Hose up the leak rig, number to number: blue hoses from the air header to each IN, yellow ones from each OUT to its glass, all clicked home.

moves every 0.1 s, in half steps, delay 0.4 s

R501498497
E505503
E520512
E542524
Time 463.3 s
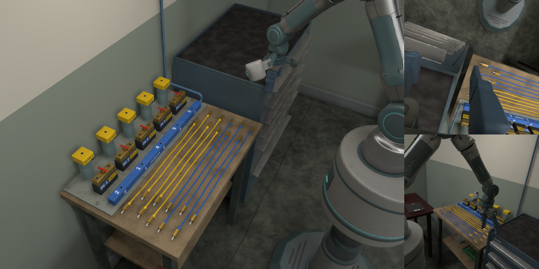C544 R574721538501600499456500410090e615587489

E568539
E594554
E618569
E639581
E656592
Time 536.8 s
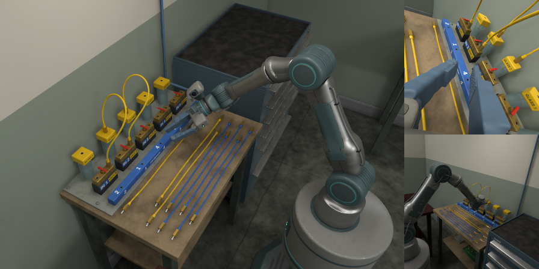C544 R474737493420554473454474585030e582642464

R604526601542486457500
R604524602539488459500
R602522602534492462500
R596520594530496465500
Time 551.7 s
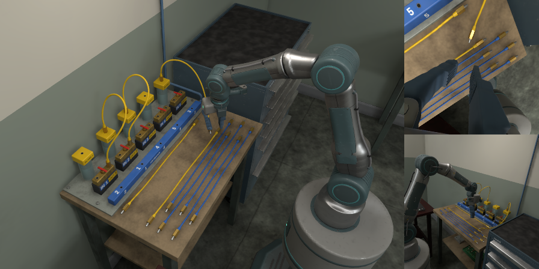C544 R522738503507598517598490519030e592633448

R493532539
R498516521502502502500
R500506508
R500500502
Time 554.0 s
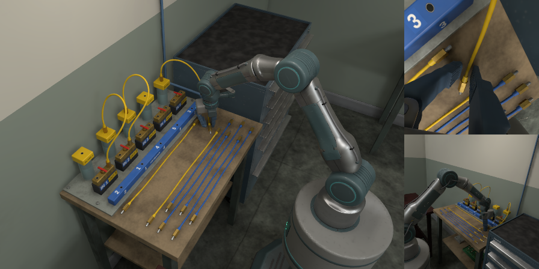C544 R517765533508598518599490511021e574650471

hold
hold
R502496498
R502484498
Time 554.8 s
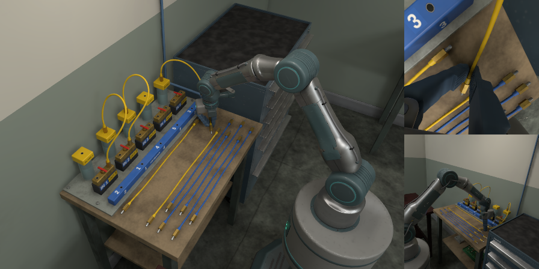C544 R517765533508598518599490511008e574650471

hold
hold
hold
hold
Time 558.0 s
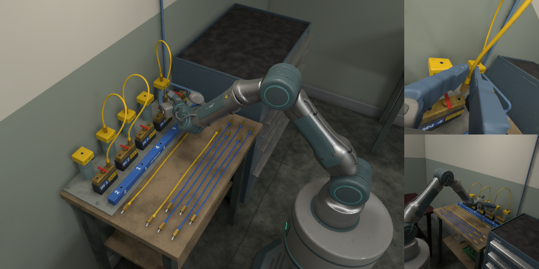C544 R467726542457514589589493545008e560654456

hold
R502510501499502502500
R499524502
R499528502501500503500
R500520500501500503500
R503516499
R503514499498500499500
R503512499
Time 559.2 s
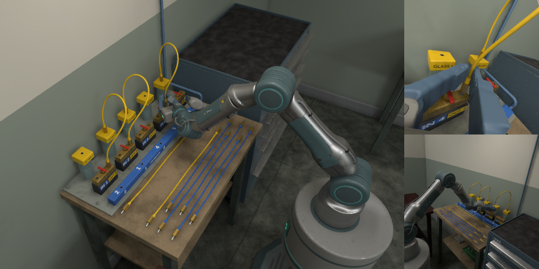C544 R466732542457513589590494544008e557657457

R500526500496500498500
R500532500495500497500
R502538501494500495500
R502546501
R503552499
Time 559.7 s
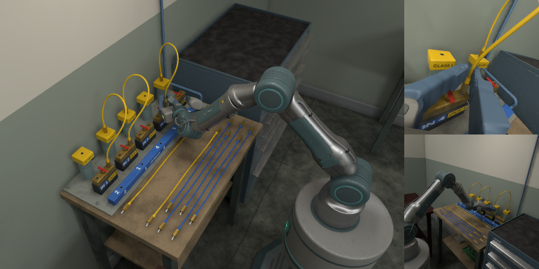C544 R466733542457513589590495544008e556658458

R502550501
R500544500494498495500
hold
R500542500
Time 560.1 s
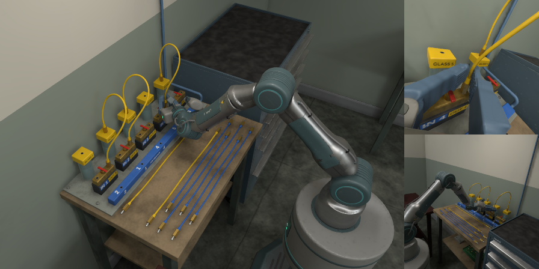C544 R466734543457514589590495544008e556659458

R503530499498500495500
R503514499500500496500
R503504499501500498500
R504496497503498499500
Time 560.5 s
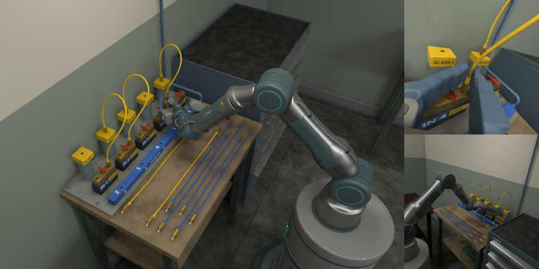C544 R466735542457514589590496544008e555660458

R504494497
hold
R503494499
hold
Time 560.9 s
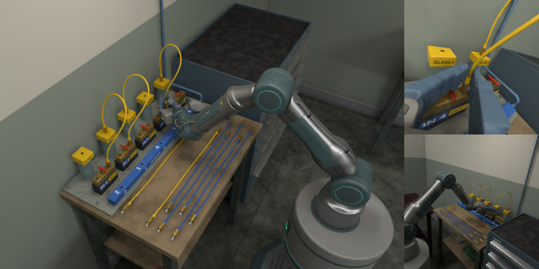C544 R466735542457514589590495544008e556659458

hold
R503494499500502500522
hold
R503494499500500500500
R501498498
R510494483
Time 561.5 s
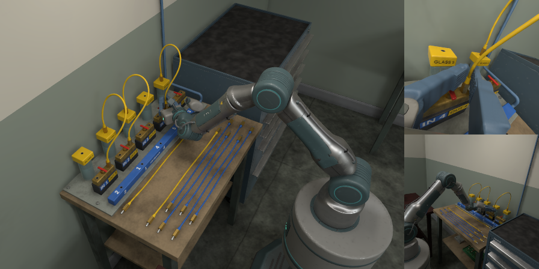C544 R466735542457513589589494544008e556659458

R525486452
R538476429495504506500
R544468426486510520500
R544466448475520535500
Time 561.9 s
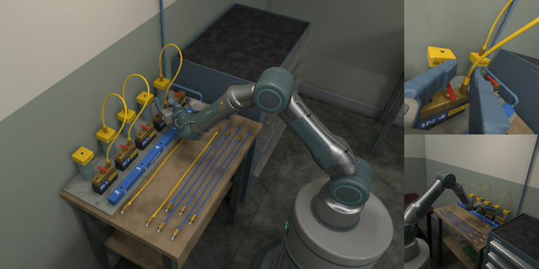C544 R466734542457513589590494544030e556658458

R540472477467530546500
R536478499462538555500
R531484509461540559500
R531486515463540558500
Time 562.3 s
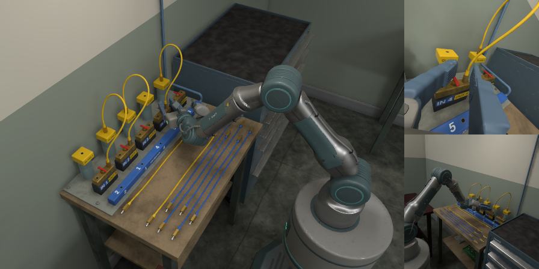C544 R473730530459514590591502541030e561651451

R530490516465540557500
R528494517466542558500
R526500516467544558500
R525508515466544556500
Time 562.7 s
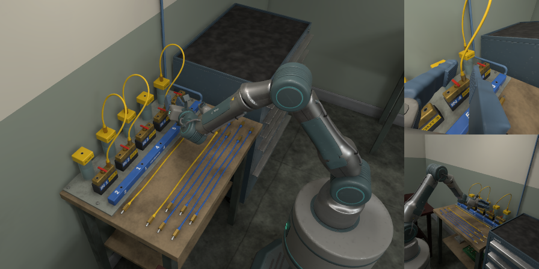C544 R480726528474525593589543514030e565647447

R524512512467544557500
R524514511469546555500
R520516510470548554500
R518520509469550554500
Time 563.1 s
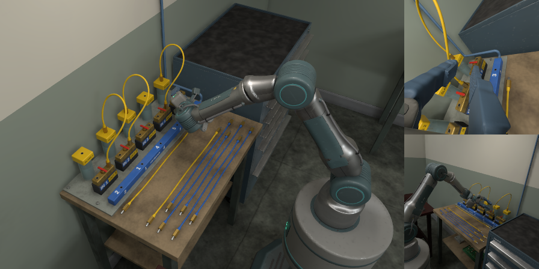C544 R485725531488539591562575476030e567645448

R517520506470550552500
R517520506471550551500
R515520506470552550500
R513522505471554549500
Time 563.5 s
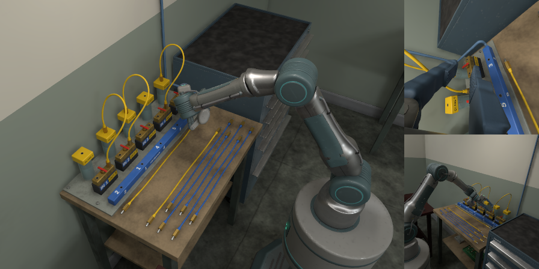C544 R490728534498556583515582444030e569645450

R511520504472554547500
R514522503470556545500
R514522503469558545500
R511524504470560543500
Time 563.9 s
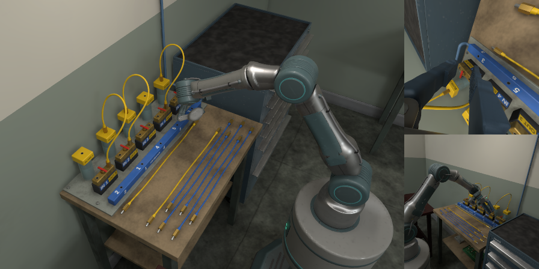C544 R493733535502573568463564433030e570646454

R509522504470560541500
R510524502471560539500
R512524502469562537500
R511526504467562533500
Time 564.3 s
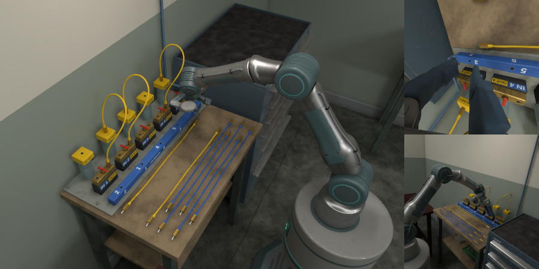C544 R495739536500586551421531448030e571646459

R511526504467564532500
R511528504470562528500
R513526505469558526500
R509522504475546518500
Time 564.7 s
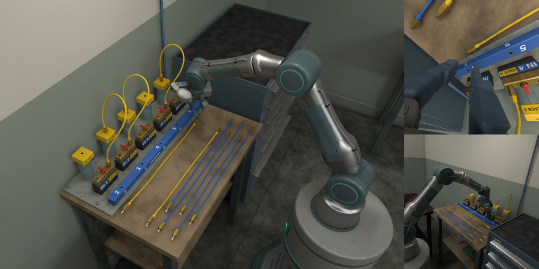C544 R497744537493594533401498486030e574647465

R508512502486528512500
R503504497494512504500
hold
hold
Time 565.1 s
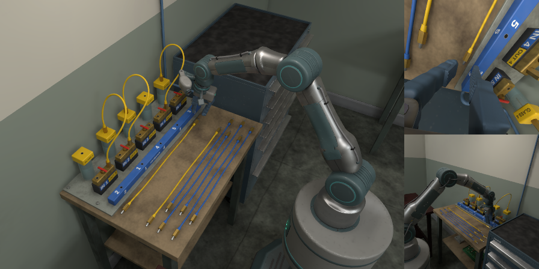C544 R499750538484597516408480533030e576649471

R501498498
hold
hold
R489510472494500489530
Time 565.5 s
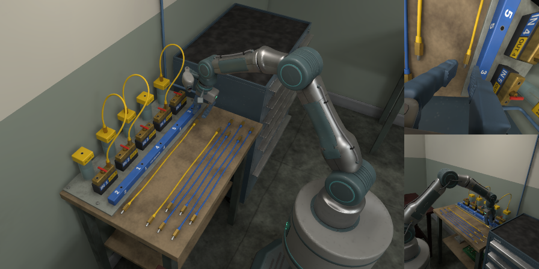C544 R500752539481598511414478547030e576649473

R479526444486500475500
R470538429484500465500
R474540434484500466500
R483540454488500478500
R496538477
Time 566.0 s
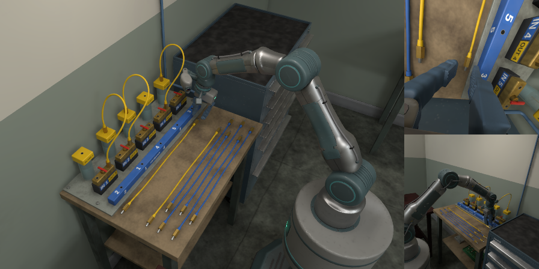C544 R499754535486599508413484547030e575650473

R511522488
R519510488
R515506489
hold
